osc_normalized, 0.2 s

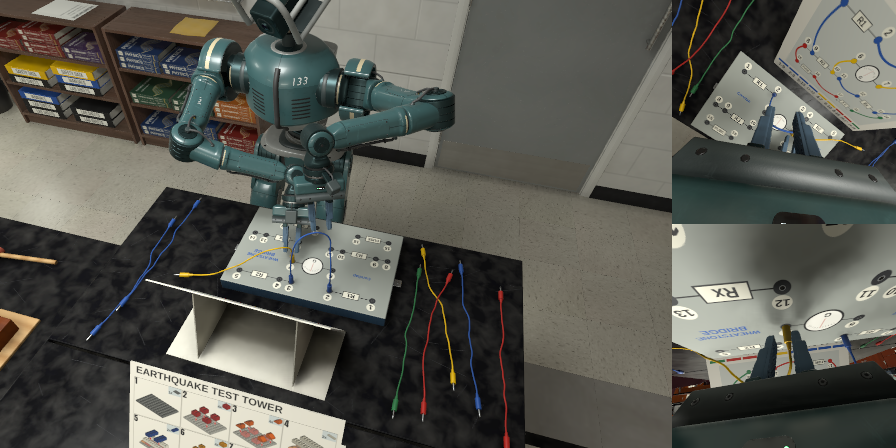R 419 119 876, 61 11 -78, -19 98 0, 22. L 498 232 1090, 27 12 -96, 43 -90 1, 26. Base. Camera 1206 442 1883, -66 -16 -73, -26 97 2

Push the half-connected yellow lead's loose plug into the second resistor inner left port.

[-0.096, -0.195, 0.139, -0.006, 0.056, -0.137, 0.61, 0.025, -0.249, 0.045, -0.053, 0.088, 0.145, 0.52, 0.000, 0.000, 0.000]
